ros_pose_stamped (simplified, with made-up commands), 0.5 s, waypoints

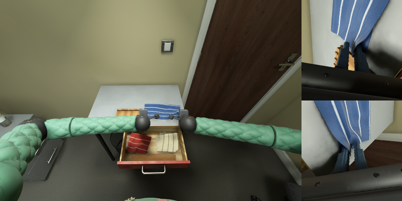R 665 -203 822, 77 0 -64, 64 0 77, 12. L 670 43 822, 76 0 -64, -64 0 -76, 12. Base. Head 0 46. Camera 142 -2 1516, 69 0 -72, 0 -100 0
right_pose: {position: {x: 0.6646, y: -0.2031, z: 0.8225}, orientation: {x: 0.642, y: 0.640, z: 0.299, w: 0.299}}
right_gripper: {position: 0.0120}
left_pose: {position: {x: 0.6701, y: 0.0426, z: 0.8222}, orientation: {x: -0.640, y: 0.643, z: -0.299, w: 0.297}}
left_gripper: {position: 0.0119}
base: {forward: 0.0000, left: 0.0000, turn_left: 0.000}
head: {pan: -0.001, tilt: 0.800}

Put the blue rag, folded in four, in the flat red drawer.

right_pose: {position: {x: 0.6643, y: -0.2028, z: 0.8255}, orientation: {x: 0.640, y: 0.642, z: 0.298, w: 0.299}}
right_gripper: {position: 0.0149}
left_pose: {position: {x: 0.6693, y: 0.0430, z: 0.8264}, orientation: {x: -0.639, y: 0.643, z: -0.299, w: 0.298}}
left_gripper: {position: 0.0148}
